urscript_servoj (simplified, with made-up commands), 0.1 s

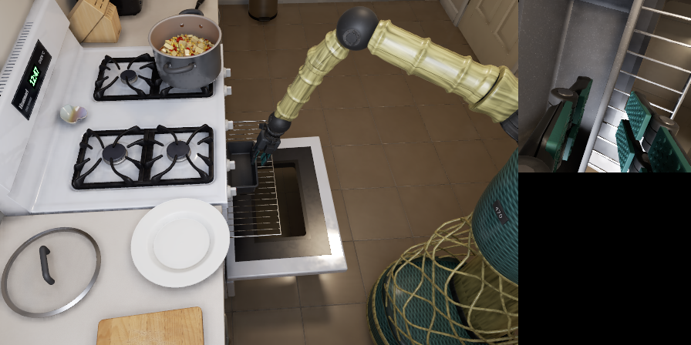R joints 107 30 -5 85 66 -7 -6, 769 -556 327, 33 0 -94, -94 -1 -33, 36. Torso joints 639. Camera 866 452 1628, -6 -58 -81, -100 7 2
servoj([1.8662, 0.5260, -0.0804, 1.4877, 1.1491, -0.1140, -0.1051])
rq_move(173)
set_torso([0.639])

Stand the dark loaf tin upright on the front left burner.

servoj([1.8016, 0.5059, -0.0704, 1.4220, 1.1517, -0.1363, -0.0807])
rq_move(187)
